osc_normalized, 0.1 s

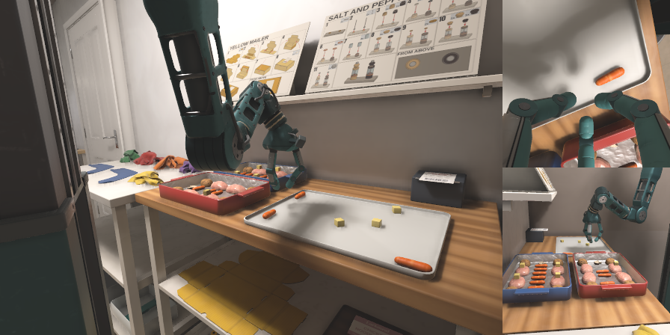R 369 191 86, -5 0 -100, -83 55 5, 27, tips 0 -23 152, 18 10 152, -19 11 151. Base. Camera -15 -389 270, 45 87 -19, 88 -46 -5

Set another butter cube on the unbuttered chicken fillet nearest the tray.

[0.095, -0.155, -0.019, -0.001, -0.007, -0.121, 0.57, 0.000, 0.000, 0.000, 0.000, 0.000, 0.000, 0.000, 0.000, 0.000, 0.000, 0.000, 0.000]
